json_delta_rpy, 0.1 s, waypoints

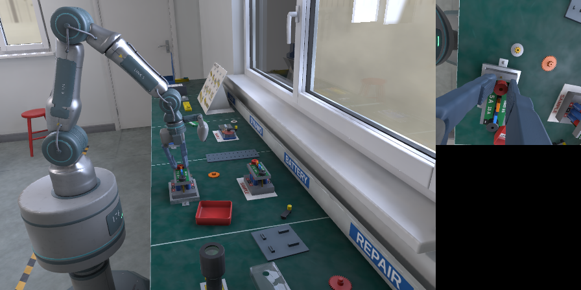R 435 56 94, 9 1 -100, 98 16 9, 24. Base. Camera 647 -1026 629, -7 92 -39, 100 5 -5

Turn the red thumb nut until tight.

{"arm": {"position": {"x": 0.3, "y": -1.6, "z": -0.1}, "rotation": {"roll": 0.0, "pitch": 0.1, "yaw": -6.2}, "grip": 0.14}, "base": {"forward": 0.2, "left": -0.6, "turn_left": 0.0}}
